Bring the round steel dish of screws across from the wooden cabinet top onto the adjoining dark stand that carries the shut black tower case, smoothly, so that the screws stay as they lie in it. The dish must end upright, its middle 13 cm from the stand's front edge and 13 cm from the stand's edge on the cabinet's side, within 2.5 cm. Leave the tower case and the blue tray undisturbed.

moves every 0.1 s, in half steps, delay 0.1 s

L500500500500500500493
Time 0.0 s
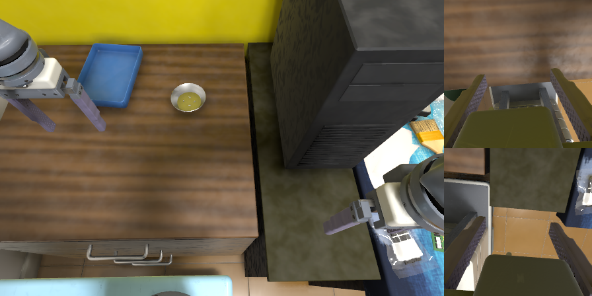C563 R549600266500600500600500502080e495497236 L433603310500600500600500502080e404501255

L502504504
L505508514500498498493
L511522533501498492500
L519538557503496486492
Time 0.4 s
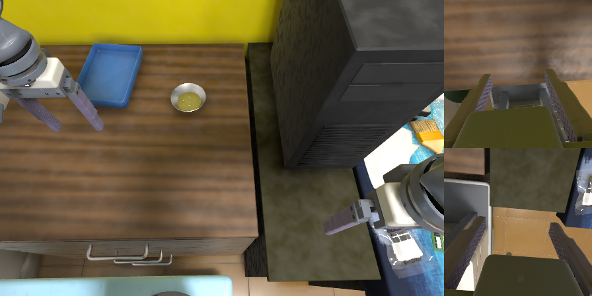C563 R549600266500600500600500502080e495497236 L434605312501600500600499503066e405502257

L525556580502494482500
L528568596502492480493
L529574604504490478500
L529576608504490476493
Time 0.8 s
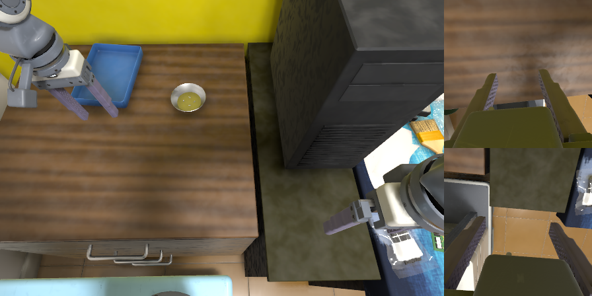C563 R549600266500600500600500502080e495497236 L438615327512599501599487507051e407510270

L529578608504490476500
L529580608504490476493
L527582606506490475500
L529582606506490473492
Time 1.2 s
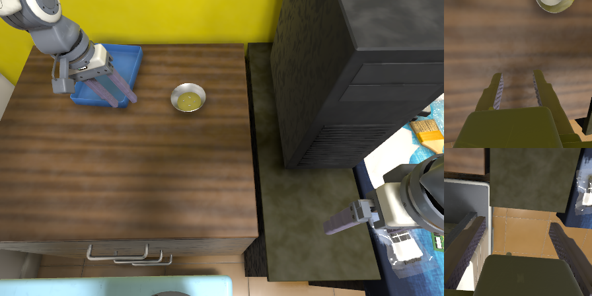C563 R549600266500600500600500502080e495497236 L443629345526596504596474512037e409524286

L531584602506490473500
L532588598504490474493
L534590590504492476500
L537588579504492478500
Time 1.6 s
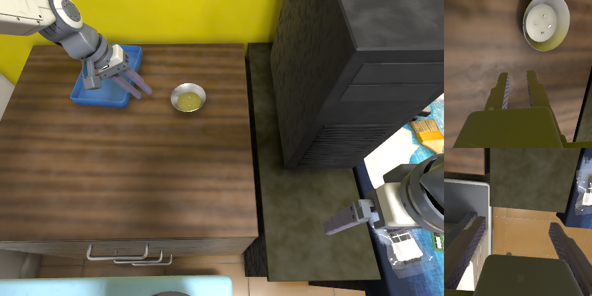C563 R549600266500600500600500502080e495497236 L449644362540592507590460517022e408543299

L537580563504492480500
L536568545505492484500
L528550528503494488500
L519532514503496492500
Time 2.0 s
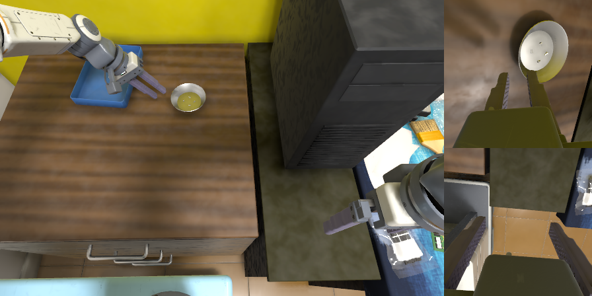C563 R549600266500600500600500502080e495497236 L454656371548587511585451520022e409559305

L511516507
L506508503
hold
hold
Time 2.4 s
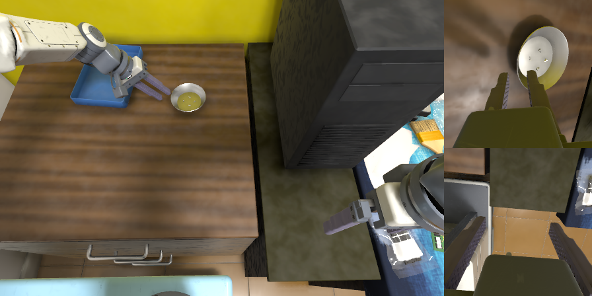C563 R549600266500600500600500502080e495497236 L456658372550586512584449520022e409562305

hold
L504506500
L508514501
L516528503
L522536502500500500494
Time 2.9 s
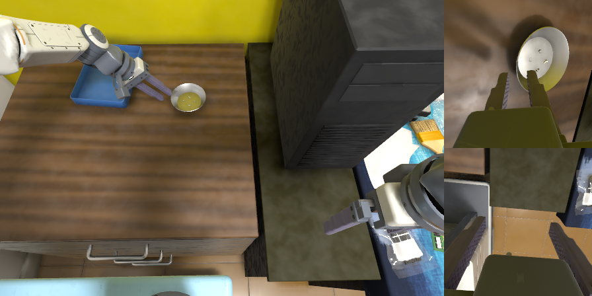C563 R549600266500600500600500502080e495497236 L457661372550586512584449520022e410564306

L524538504
L520536504500500500491
L514528505
L510518503
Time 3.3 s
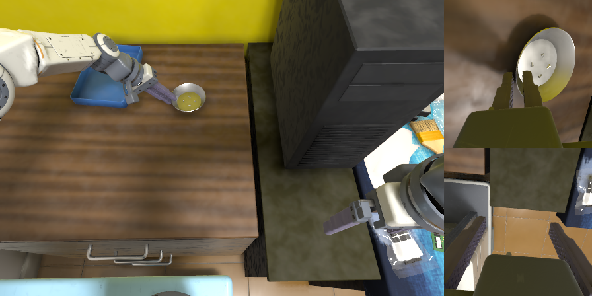C563 R549600266500600500600500502080e495497236 L461667372550586512584449520011e412572306

hold
hold
hold
L500500500500500500497
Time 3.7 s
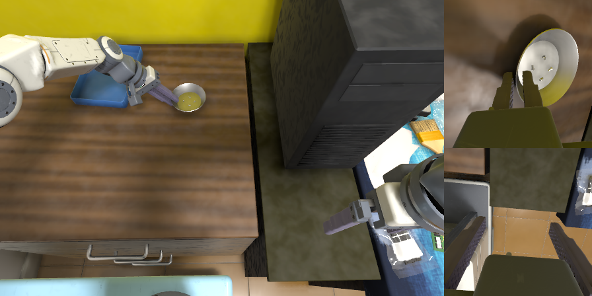C563 R549600266500600500600500502080e495497236 L461668373550586512584449520011e412573306

hold
hold
hold
L500500500500500500494
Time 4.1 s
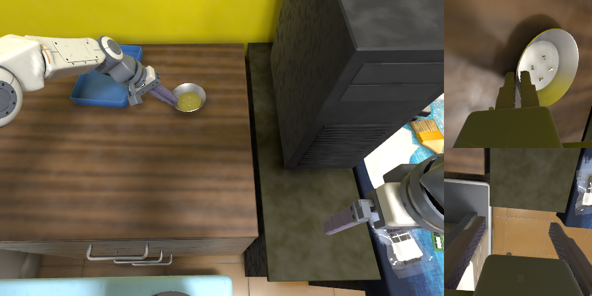C563 R549600266500600500600500502080e495497236 L461668373550586512584449520006e412573306

hold
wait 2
L500496500
L500488500
L500476500
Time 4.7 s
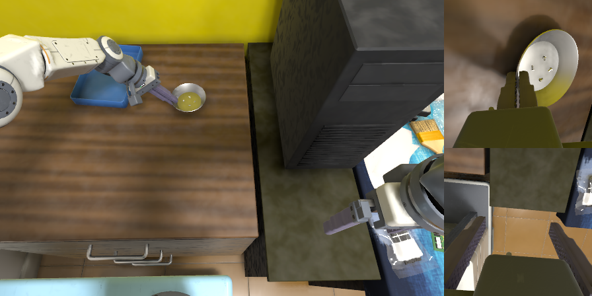C563 R549600266500600500600500502080e495497236 L461668373550586512584449520003e412573306

L500466500
L500468500
L500474500
hold
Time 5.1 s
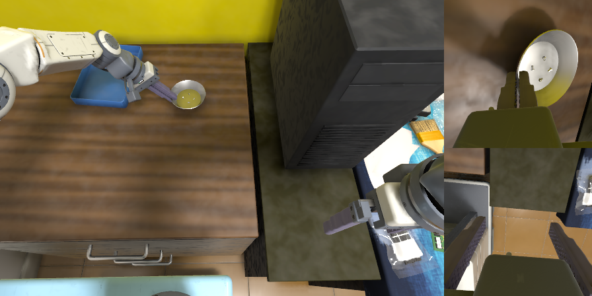C563 R549600266500600500600500502080e495497236 L461663373550586512584449520003e412568305

L500492500
L500498500500500498500
hold
hold
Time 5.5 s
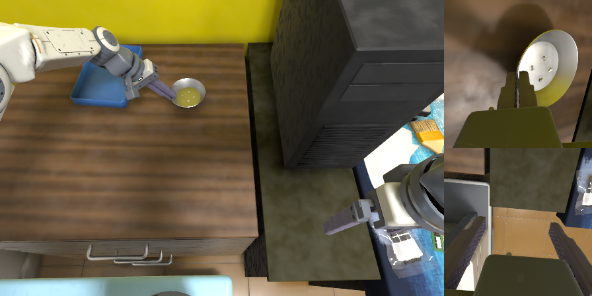C563 R549600266500600500600500502080e495497236 L462662373550586512584449520003e412568305

hold
L502498496500502500500
L505498490
L512498481500504500500
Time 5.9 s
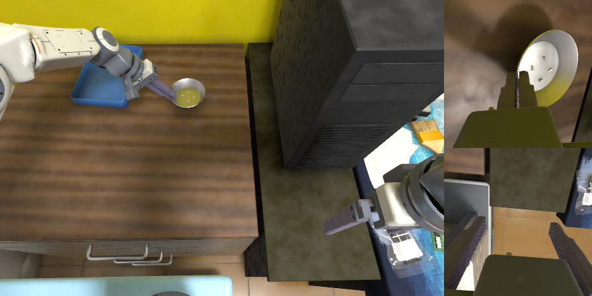C563 R549600266500600500600500502080e495497236 L462662372550586511584449519003e412567305

L518500472500506498500
L523500464498510498500
L528498455498512498500
L536498447498514500500
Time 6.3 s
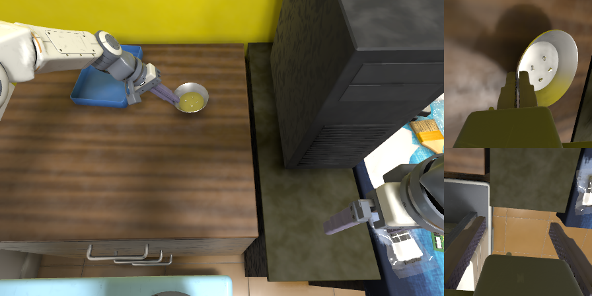C563 R549600266500600500600500502080e495497236 L465662367551585508584448516003e414564304

L541498438500514500500
L548498432500516500500
L552500423500518500500
L557500417500518500500
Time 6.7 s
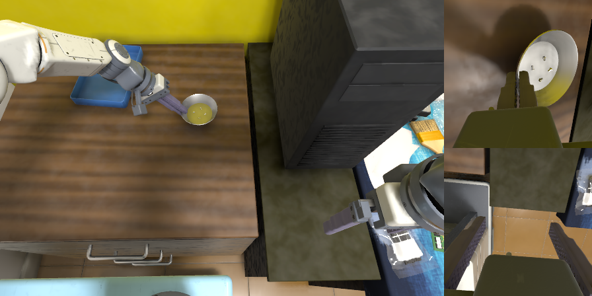C563 R549600266500600500600500502080e495497236 L473662355552586504585448508003e419559301

L561500413500520500500
L565498408500520500500
L566500404498518500500
L570498402498518498500
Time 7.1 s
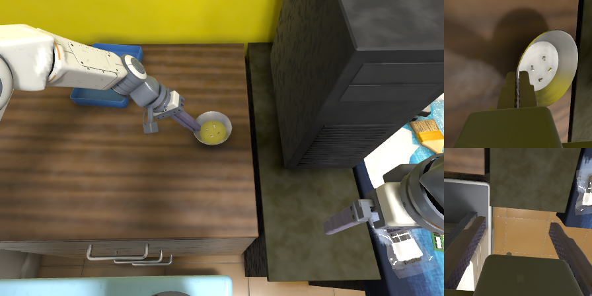C563 R549600266500600500600500502080e495497236 L484662340551586498586449498003e427554296

L572500400500518498500
L574498399500516498500
L576500399500514500500
L576498403500514500500
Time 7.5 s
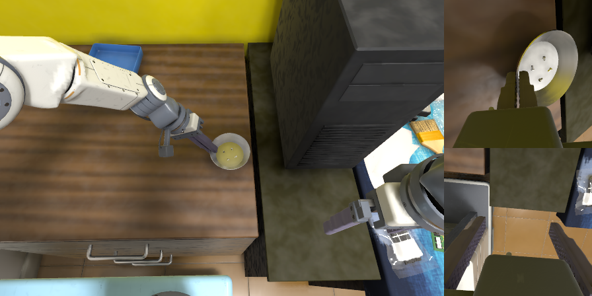C563 R549600266500600500600500502080e495497236 L496662323551585493585448490003e436551290

L578498405500512500500
L579498409500510500500
L579500411500508500500
L579500417500508498500
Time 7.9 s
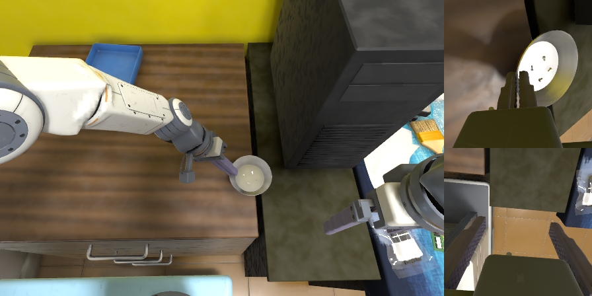C563 R549600266500600500600500502080e495497236 L510662307550586490584449485003e445550281

L578500421
L576500429498504498500
L575498436498504500500
L572498444
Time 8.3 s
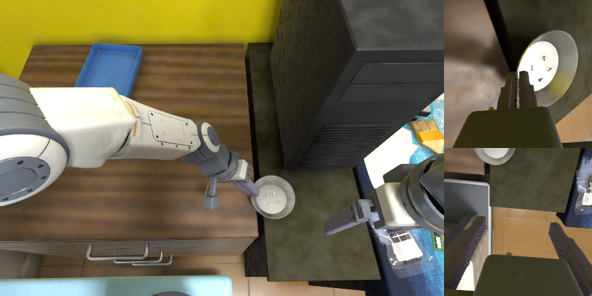C563 R549600266500600500600500502080e495497236 L523662295550585488584448483003e452552274

L568498450
L563500459
L559502465
L556506473
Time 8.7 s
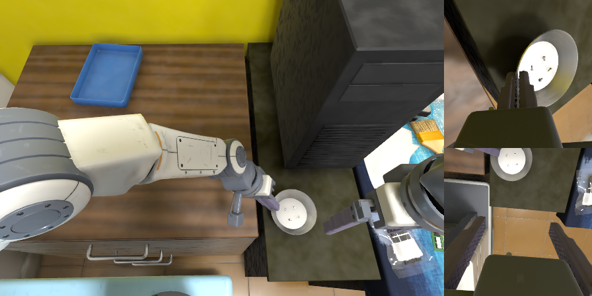C563 R549600266500600500600500502080e495497236 L534662287550586487584448482003e457556268

L552510478
L547512484500498498500
L543514486
L539516491
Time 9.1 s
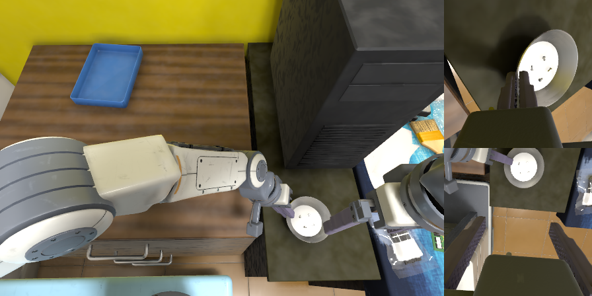C563 R549600266500600500600500502080e495497236 L542664284550586487584448483003e461562265

L536516495
L526516498502498500500
L518514498
L512510499
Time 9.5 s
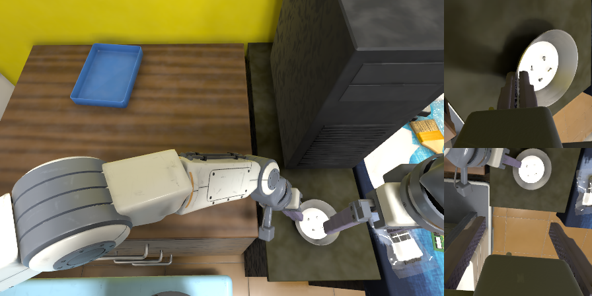C563 R549600266500600500600500502080e495497236 L547667283550586488584448483003e463568264

L506508499
hold
L500502500
hold
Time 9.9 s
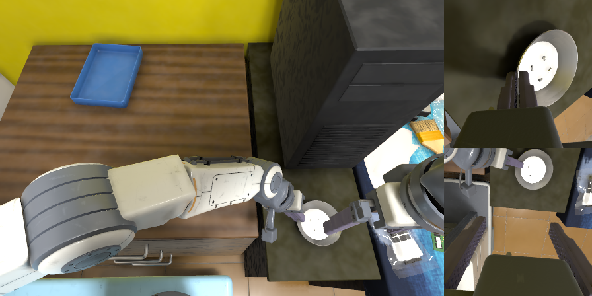C563 R549600266500600500600500502080e495497236 L548668283551586489584448483003e463570263

hold
L500502500500500500513
hold
L500500500
hold
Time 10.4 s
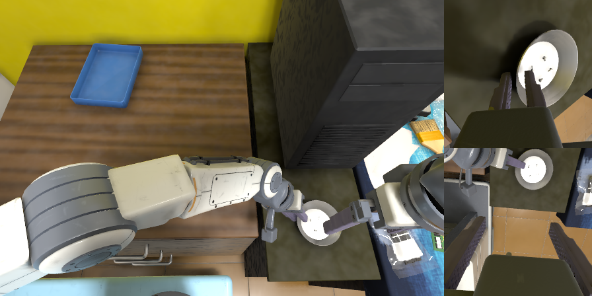C563 R549600266500600500600500502080e495497236 L548668283551586488584448483016e463570264

L496494500
L492488501
L480470504
L465446509
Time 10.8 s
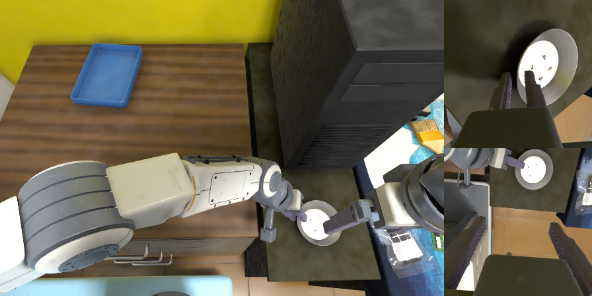C563 R549600266500600500600500502080e495497236 L547666283551586488584448483016e462567264

L447422512
L431406516
L421402517500500500534
L417404515
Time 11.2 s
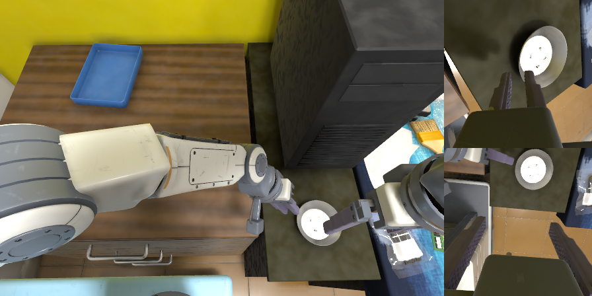C563 R549600266500600500600500502080e495497236 L537652285551585489584448483031e456549265

L427418512500500502540
L445438509498500502530
L464462507
hold
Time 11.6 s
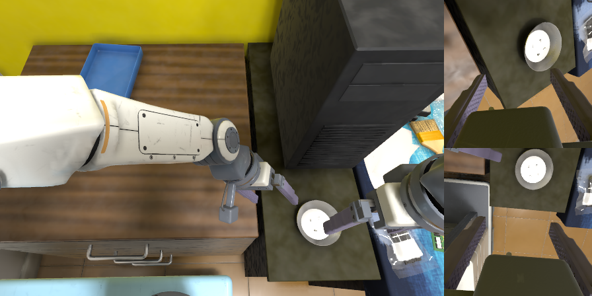C563 R549600266500600500600500502080e495497236 L526640287551585489584448483080e449535265

L492494501
hold
hold
hold
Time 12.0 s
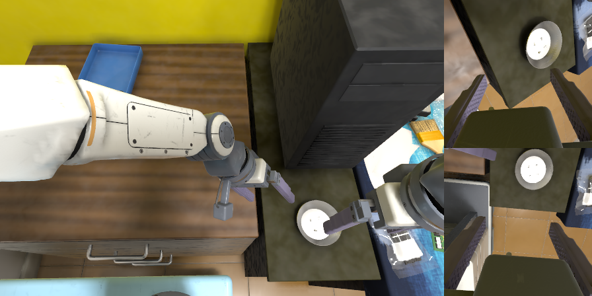C563 R549600266500600500600500502080e495497236 L525639287550586488584448484080e448535265

hold
hold
hold
hold
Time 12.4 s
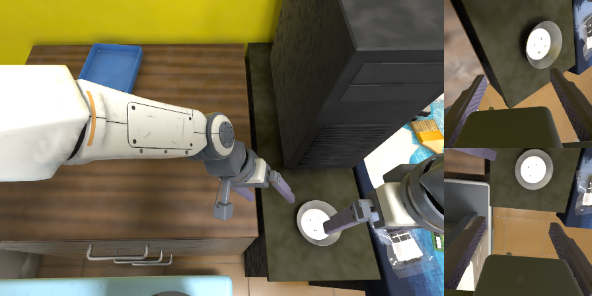C563 R549600266500600500600500502080e495497236 L525639287550586488584448484080e448535265

hold
hold
hold
hold
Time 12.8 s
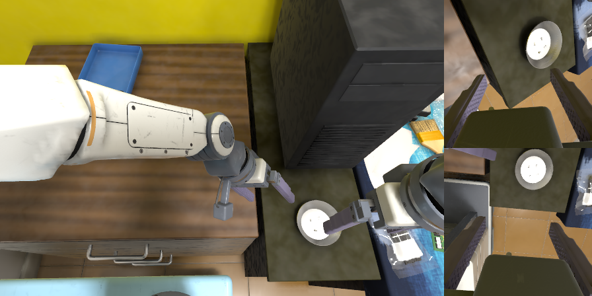C563 R549600266500600500600500502080e495497236 L525639287550586488584448484080e448535265

done
